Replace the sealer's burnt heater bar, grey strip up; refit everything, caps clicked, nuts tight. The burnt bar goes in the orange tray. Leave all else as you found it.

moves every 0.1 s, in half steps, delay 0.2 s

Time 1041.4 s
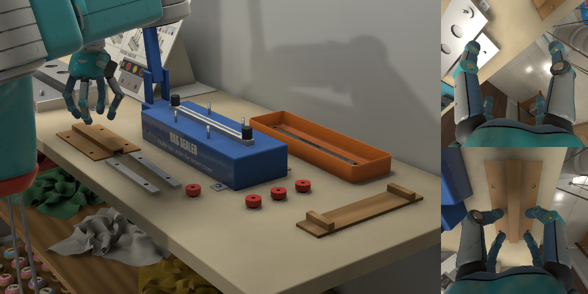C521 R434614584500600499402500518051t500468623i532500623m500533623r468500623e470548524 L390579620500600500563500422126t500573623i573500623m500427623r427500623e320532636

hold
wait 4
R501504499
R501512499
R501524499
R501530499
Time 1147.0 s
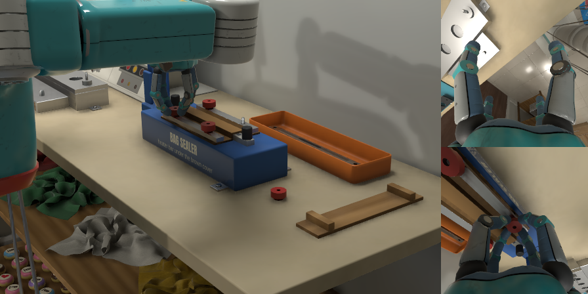C521 R474605568500600500436500577022t500482623i518500623m500518624r482500623e496554500 L390579620500600500563500422126t500573623i573500623m500427623r427500623e320532636

R499498499501386499500t500495500i504500500m500503500r496500500
R499498499501380499500t500495500i506500500m500506499r494500500
R499496499501378499500m500505499r496500500
R499496499501380501500t500498500m500503499
R499498499501380501500m500501500
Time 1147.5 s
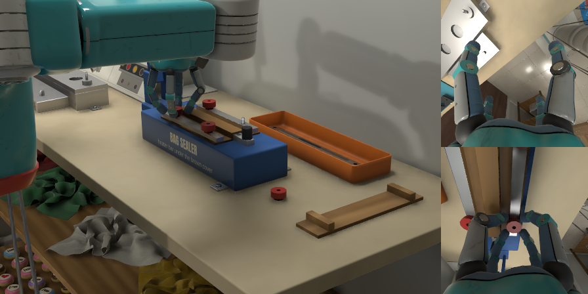C521 R474605568500600500402500478034t500476623i524500623m500524623r476500623e497552499 L390579620500600500563500422126t500573623i573500623m500427623r427500623e320532636

R499498499503380500500
R499498499501380499500
R499496499501380499500
R499496501501380501500
R500496500501380501500
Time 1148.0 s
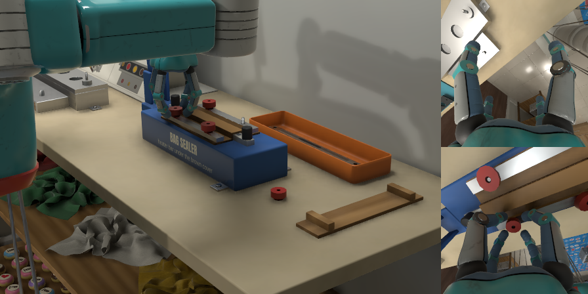C521 R474605568500600500465500406036t500476623i525500623m500525623r475500623e497551499 L390579620500600500563500422126t500573623i573500623m500427623r427500623e320532636

R499498499501382499500
R499498499501380499500
R499498499501380501500
R499498499501380501500
R499498499501380501500
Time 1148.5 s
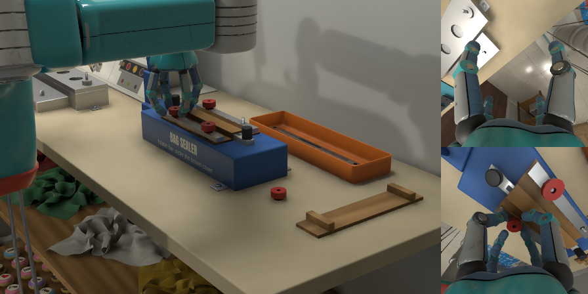C521 R474605568500600500568500426036t500476623i525500623m500525623r475500623e496550500 L390579620500600500563500422126t500573623i573500623m500427623r427500623e320532636

R499496499501380499500
R499496499501382499500
R499496499501382501500t500503500i495500500m500496500r505500500
R500498500501380501500t500504500m500495500
R500498500503388500500t500504500i494500500m500495500r505500500
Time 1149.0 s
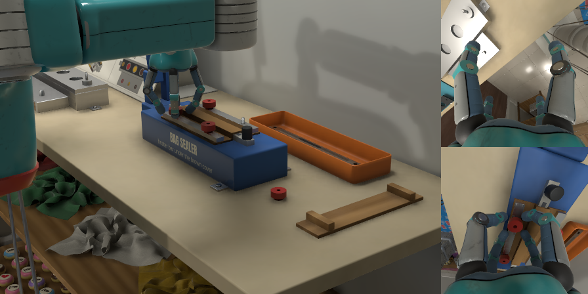C521 R474605568500600500596500527035t500476623i524500623m500524623r476500623e497550500 L390579620500600500563500422126t500573623i573500623m500427623r427500623e320532636

R499496499501430499500t500504501i494500500m500495500r506500500
R499496499500472500500t500504501i494500500m500495500r505500500
Rt500505500i494500500m500495500r506500500
Rt500506499i499500499m500500499r501500499
R499498499500508500500t500505498i492500496m500493497r507500497
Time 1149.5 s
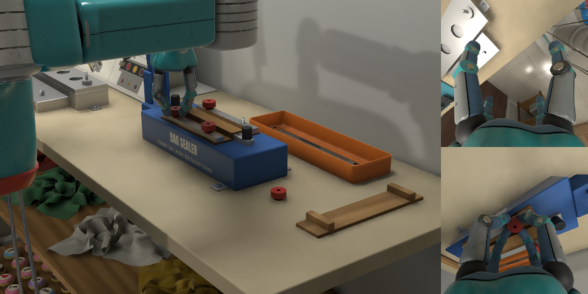C521 R474605568500600500568500573023t500482624i518500624m500519624r482500624e497549500 L390579620500600500563500422126t500573623i573500623m500427623r427500623e320532636

R499498499499544499500t500516491i475500485m500476486r524500486
R499498499499584499500t500526481i461500469m500462471r538500470
R499498499500604500500t500533473i455500456m500456458r543500457
R500496497500608500500t500532474
R501496499500608500500
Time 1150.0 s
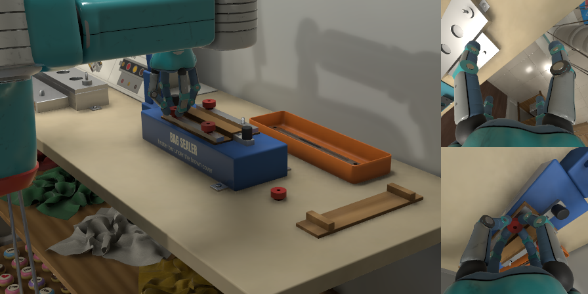C521 R474605568500600500598500520018t500485622i516500623m500517623r485500623e496549500 L390579620500600500563500422126t500573623i573500623m500427623r427500623e320532636

R501496499497608500500r542500458
R500496497497610500500
R500496497499610499500e500506500
R500496497499608499500
R501496496500608500500
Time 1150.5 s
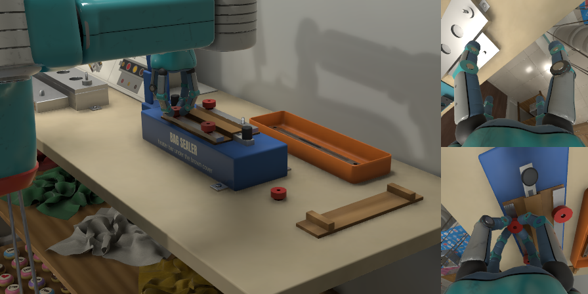C521 R474605568500600500577500436018t500485622i516500623m500517622r485500622e496550500 L390579620500600500563500422126t500573623i573500623m500427623r427500623e320532636

R501496496499608501500
R501496496497608500500
R501496496497608500500
R500496494499608499500
R498496496499608499500
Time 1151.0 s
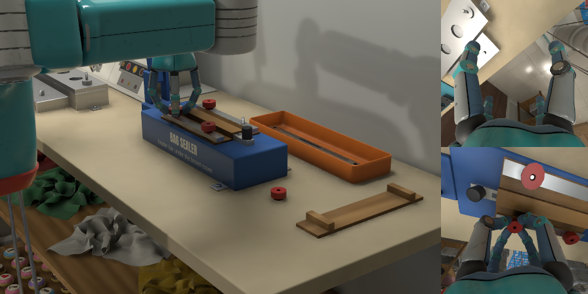C521 R474605569499600500488500401018t500485622i516500623m500516622r485500623e496551500 L390579620500600500563500422126t500573623i573500623m500427623r427500623e320532636

R498496496497604500500
R498496496499590501500
R498496496500574500500e501512496
R498496496499566499500
R498496496497566500500
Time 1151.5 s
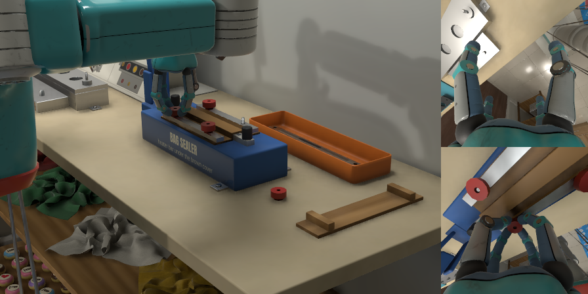C521 R474605568500600501417500445018t500485622i516500623m500517622r485500623e497552499 L390579620500600500563500422126t500573623i573500623m500427623r427500623e320532636

R498496496499566501500
R498496496500564500500
R498496496500564500500
R497496497499564501500
R497496497499548501500
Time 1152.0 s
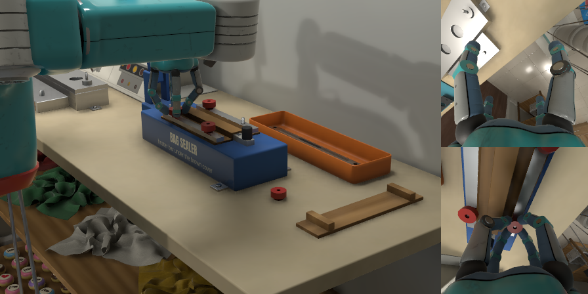C521 R474606568500600500400500501018t500485622i516500623m500517622r484500623e496553499 L390579620500600500563500422126t500573623i573500623m500427623r427500623e320532636

R497496497500532500500
R499496499500500500500
hold
hold
hold
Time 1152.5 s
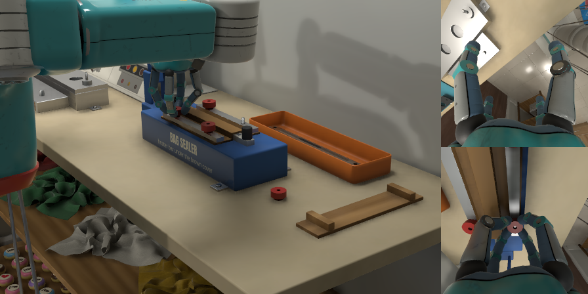C521 R474606568499600500402499519018t500485622i516500623m500517622r485500622e496553499 L390579620500600500563500422126t500573623i573500623m500427623r427500623e320532636

hold
Rt500530477i458501460m500458461r541501461
R499496499500496500500t500516491i475501485m500475485r524501485
R499496499500492500500t500499500i499500500m500499500r501500500
Rt500498500i501500500m500501500r499500500
R499496499t500498500i502500500m500502500r498500500
R499494499t500497499i503500499m500503499r497500499
R499490499t500494499i507500499m500506499r493500499
